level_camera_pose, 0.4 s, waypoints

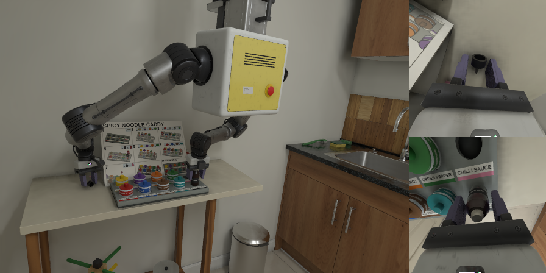R -8 466 1122, -8 99 15, 88 0 47, 52. L -483 520 1088, 13 98 -12, -68 0 -73, 37. Base. Camera 537, 2 24 97, 100 -8 0
R498617531492599515588500547052 L379630522513598488432500427037 B500500500

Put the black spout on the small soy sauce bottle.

L379630522513598488432500427015
